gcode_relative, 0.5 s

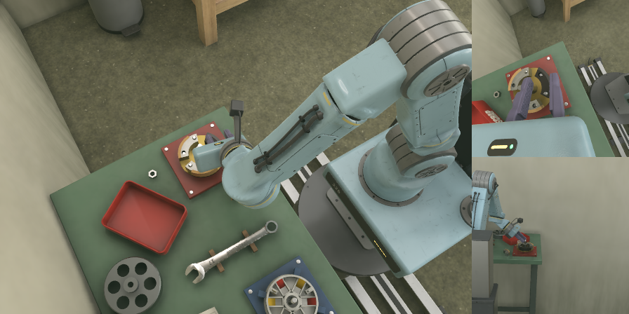R 411 -223 915, -16 -77 -62, -98 21 -1, 28. Camera 590 115 1692, -20 -34 -92, -86 51 1

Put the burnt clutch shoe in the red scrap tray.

G91 G1 X2.1 Y-1.1 Z-33.4 A0.0 B-0.1 C0.3 S28.2
